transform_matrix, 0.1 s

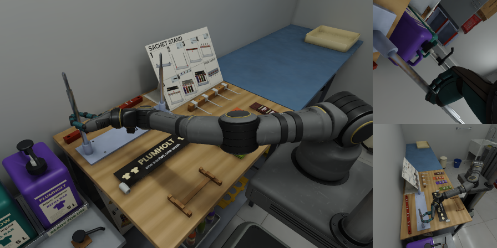R 686 373 172, 98 19 -1, -19 98 0, 11, tips 12 26 105, 17 50 105, 3 51 105. Base. Camera 58 588 628, 50 -59 -63, -74 -67 4
matrix: -0.006 -0.186 0.983 0.686 0.004 0.983 0.186 0.373 -1.000 0.005 -0.006 0.172; gripper: 0.011; thumb: 0.012 0.026 0.105; index: 0.017 0.050 0.105; middle: 0.003 0.051 0.105
base: 0.000 0.000 0.000

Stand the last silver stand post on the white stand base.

matrix: -0.007 -0.186 0.982 0.686 0.004 0.982 0.186 0.373 -1.000 0.005 -0.006 0.162; gripper: 0.000; thumb: 0.013 0.037 0.102; index: 0.017 0.043 0.103; middle: 0.004 0.048 0.104
